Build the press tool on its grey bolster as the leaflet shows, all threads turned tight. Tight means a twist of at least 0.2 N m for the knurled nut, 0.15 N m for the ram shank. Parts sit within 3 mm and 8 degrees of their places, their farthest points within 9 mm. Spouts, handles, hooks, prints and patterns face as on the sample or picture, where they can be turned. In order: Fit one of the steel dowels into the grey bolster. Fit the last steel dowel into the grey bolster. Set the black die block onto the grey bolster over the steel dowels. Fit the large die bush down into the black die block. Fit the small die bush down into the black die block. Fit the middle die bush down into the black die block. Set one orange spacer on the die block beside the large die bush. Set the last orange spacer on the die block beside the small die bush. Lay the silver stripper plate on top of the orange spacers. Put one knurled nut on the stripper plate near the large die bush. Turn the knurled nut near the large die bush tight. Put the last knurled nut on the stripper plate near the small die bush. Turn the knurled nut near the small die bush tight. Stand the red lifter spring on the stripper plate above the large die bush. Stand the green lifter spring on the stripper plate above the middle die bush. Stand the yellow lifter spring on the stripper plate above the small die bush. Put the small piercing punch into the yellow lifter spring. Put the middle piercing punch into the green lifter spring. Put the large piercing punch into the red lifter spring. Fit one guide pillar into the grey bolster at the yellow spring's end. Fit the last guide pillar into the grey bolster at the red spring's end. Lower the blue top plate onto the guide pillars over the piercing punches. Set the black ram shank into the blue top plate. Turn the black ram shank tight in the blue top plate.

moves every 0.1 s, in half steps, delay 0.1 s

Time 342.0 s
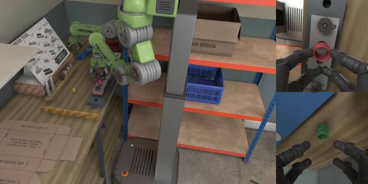C539 R381737681475583551410500456040t518472647i518528646m482529647r482471647e462667612 L447725559501600501400501507025t518520646i518479646m482495646r482507646e491673496

L501502497
hold
hold
hold
hold
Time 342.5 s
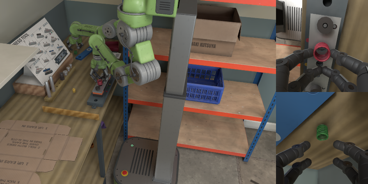C539 R381737680475583551410500456040t518472647i518528646m482529647r482471647e463667612 L447726559501600502400501507025t518520646i518479646m482495646r482507646e491674496

hold
L503504496
L503508496499500503500
L503510496
L503508496501500502500
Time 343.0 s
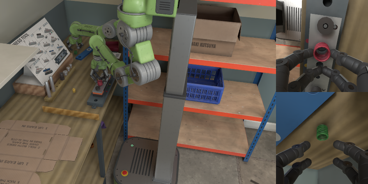C539 R381737680475583551410500456040t518472647i518528646m482529647r482471647e462667612 L447727559500600501400500507025t518520646i518479646m482495646r482507646e491674495

hold
hold
hold
Lt500505500i500497500
hold
